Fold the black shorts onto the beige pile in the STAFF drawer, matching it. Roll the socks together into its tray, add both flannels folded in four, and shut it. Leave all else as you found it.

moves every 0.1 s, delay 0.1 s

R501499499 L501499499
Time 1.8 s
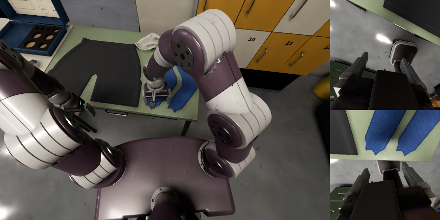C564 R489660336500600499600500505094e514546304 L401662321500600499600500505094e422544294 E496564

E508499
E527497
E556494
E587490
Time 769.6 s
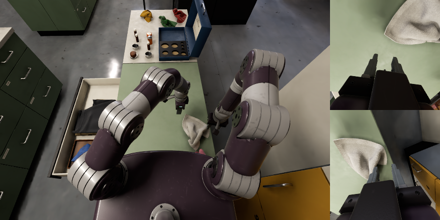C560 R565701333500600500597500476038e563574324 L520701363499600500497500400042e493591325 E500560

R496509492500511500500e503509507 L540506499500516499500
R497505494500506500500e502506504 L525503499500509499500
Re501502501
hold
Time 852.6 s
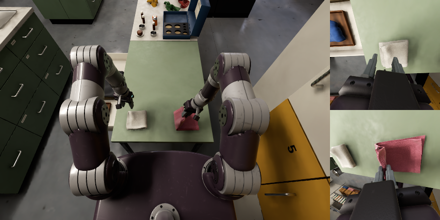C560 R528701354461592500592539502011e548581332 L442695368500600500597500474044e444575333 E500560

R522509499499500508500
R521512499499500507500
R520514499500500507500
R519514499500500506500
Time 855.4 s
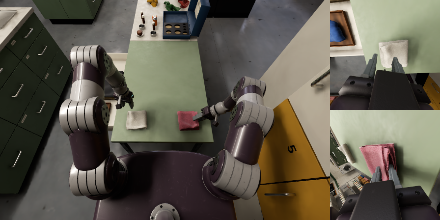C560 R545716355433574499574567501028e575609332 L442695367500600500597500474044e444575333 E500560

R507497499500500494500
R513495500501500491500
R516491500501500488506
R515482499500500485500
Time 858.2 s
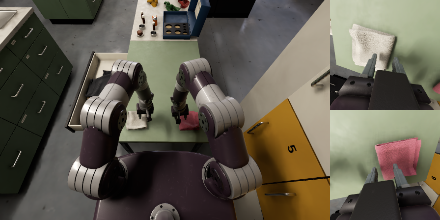C560 R523712354514599500599486506046e522588333 L465714358485599499598515510047e468590334 E500560

R499523498 L500521499
R498517499 L500515499
R499507499501500500500 L500507499
hold
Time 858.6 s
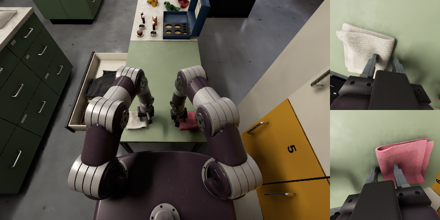C560 R522721355514599500599486505047e521597335 L465722358485599499598515510047e468598336 E500560

hold
L499502499500499499500
hold
L500503499500500499500
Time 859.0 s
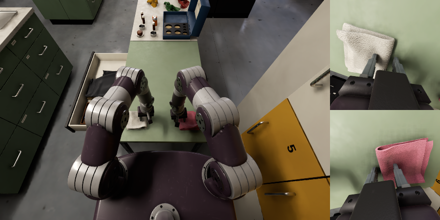C560 R522721355515599501599485505046e520597335 L465722358485599499598515511047e468598336 E500560

hold
R501502499500500500492 L498502498500500500491
R503502499500500498500 L496501498499500502500
R504502499500500497491 L496501498499500503491
R506502499500500497500 L495502498500500503500
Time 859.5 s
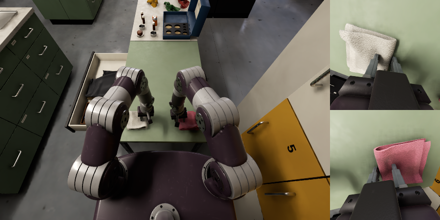C560 R523720355517599501598483505038e520598334 L464721358483599498598517511038e468598336 E500560

R506502499500500499490 L494502498500500502490
R506503499500500500500 L494503498
R506504499500500500490 L495504498500500500490
R507504499 L494504498
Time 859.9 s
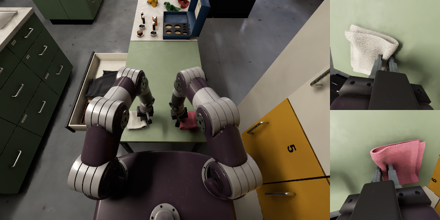C560 R525720355520598502598480505021e520598334 L462721358480598498597520511021e468599336 E500560

R506505499499500500492 L495504498500500500493
R504505499499500500492 L497504498499500500493
R503505498500500500493 L498505498499500500493
R503505498500500500493 L498505498500500500493
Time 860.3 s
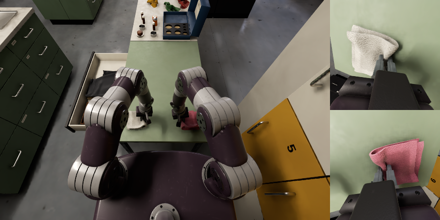C560 R526720356520598501598480506013e521598335 L461721359480598498597520511013e467599337 E500560

R503505498499500500493 L499505498500500499494
hold
L498505498499500500500
hold
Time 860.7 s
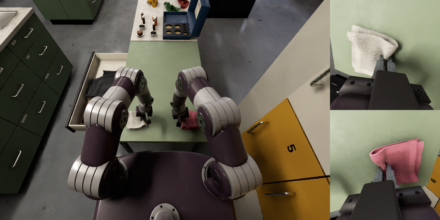C560 R526720356520598502598480506012e522598335 L461721359480598499597520511012e467599337 E500560

hold
R506494498499500502500 L496494498500500498500
R509483498499500503500 L493483497500500496500
R509477499500500504495 L492477496500500496495
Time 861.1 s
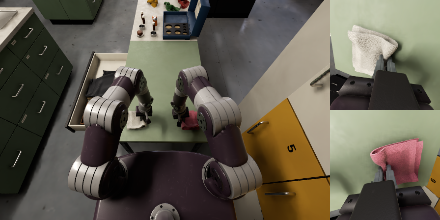C560 R527718355519598501598481506010e523596334 L461720358481598499598519511011e467597336 E500560

R509473499500501504495 L493472497500501496495
R511470497500504504495 L491469496500504495495
R514468496500508505500 L488468495500507495500
R515468497500509506500 L487468495500509494500
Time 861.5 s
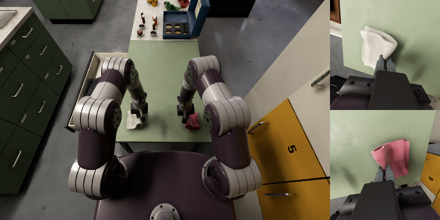C560 R531707354512599501599488503010e529584333 L457708357488599499599512508010e460584334 E500560

R516468498499509506500 L487468496499509494500
R516468498499509506500 L487469496499509494500
R514470498500510506500 L488470496500510495500
R510479498500513503500 L492479497500513497500
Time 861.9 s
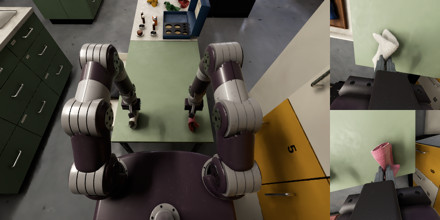C560 R538693354503600500599497490009e539570330 L451694355497600500600503495010e452571330 E500560

R506489498500516501500 L496490497499516499500
R504494499500517500500 L499494499500518500500
R504495499500517500500 L499494500500518500500
R504494499500517500500 L499494499500518500500
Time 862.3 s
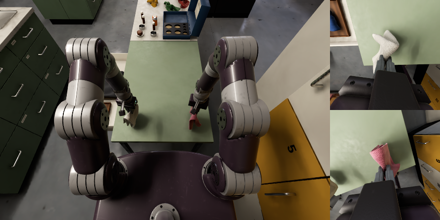C560 R541687354500600500595500468009e542565327 L449688355500600500596500472009e449565327 E500560

R503494498500517500500 L499494498500518500500
R503494498500517500500 L499494498500518501500
R504494498500517500500 L499494498500517501500
R504494499500517500500 L499494499500517500500
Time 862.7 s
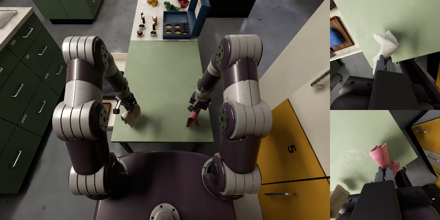C560 R543684353500600500583500444009e543563326 L448686355500600500585500447009e449563326 E500560

R504494499500517500500 L499494499500518500500
R504494498500517500500 L499494498500518500500
R504493498500517500500 L499494498500518500500
R503493499500516500500 L499493498500518500500
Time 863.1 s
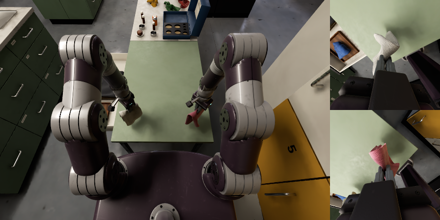C560 R544682353500600500566500425009e545561324 L448683354500600500568500427009e448562325 E500560

R503494499500516500500 L499493499501518501500
R504494498500517500500 L499494499501517501500
R504494498500517500500 L500494498500517500500
R504494498500517500500 L499494498500518500500
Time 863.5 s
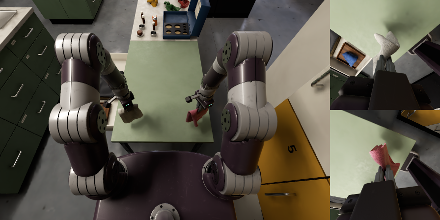C560 R546679353500600500544500410009e546559323 L447681354500600500546501411009e448560323 E500560

R503494498500517500500 L499494498500518500500
R503494499500517500500 L499494498500518500500
R504493499500517500500 L499494499500517500500
R504493498500517500500 L499493499500517500500
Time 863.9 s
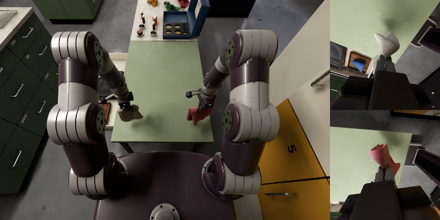C560 R547677352500600500520500402009e547557321 L447678354500600500520500402009e448558322 E500560

R503494498500516500500 L499493499500517501500
R502497499500510500500 L499496498500511501500
hold
hold
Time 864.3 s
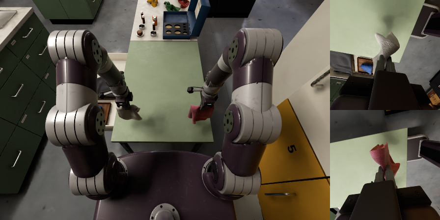C560 R549675352500600500499500400009e547556320 L446676354500600500498500400009e448556320 E500560

R500499499
hold
hold
hold
